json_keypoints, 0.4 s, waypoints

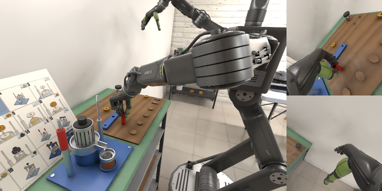R 547 -221 415, 0 0 -100, 100 0 0, 96, tips 15 -12 123, 21 106 124, 4 106 125, -13 107 122, -28 104 102. L 476 302 64, 0 0 -100, -94 34 0, 11, tips 15 -33 124, 24 -58 126, 5 -58 125, -10 -40 61, -21 -39 55. Base. Camera 193 816 416, 32 -85 -41, -93 -37 4
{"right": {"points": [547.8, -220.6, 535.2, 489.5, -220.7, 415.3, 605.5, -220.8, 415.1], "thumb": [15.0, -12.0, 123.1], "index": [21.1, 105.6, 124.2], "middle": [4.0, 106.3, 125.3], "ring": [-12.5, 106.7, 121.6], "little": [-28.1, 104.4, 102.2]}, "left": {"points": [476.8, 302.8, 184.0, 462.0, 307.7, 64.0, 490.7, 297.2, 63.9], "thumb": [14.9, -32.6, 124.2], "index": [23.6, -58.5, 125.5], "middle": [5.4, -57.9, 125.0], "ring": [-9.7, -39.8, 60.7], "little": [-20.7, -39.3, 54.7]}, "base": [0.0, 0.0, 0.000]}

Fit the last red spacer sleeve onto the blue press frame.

{"right": {"points": [547.7, -220.7, 535.2, 489.4, -220.7, 415.4, 605.4, -220.8, 415.1]}, "left": {"points": [477.9, 312.2, 239.7, 467.9, 315.0, 119.8, 486.8, 308.6, 119.7], "thumb": [17.0, -47.4, 119.3], "index": [21.9, -49.7, 122.6], "middle": [5.3, -51.0, 122.1], "ring": [-9.7, -40.8, 57.7], "little": [-21.0, -40.3, 52.1]}}
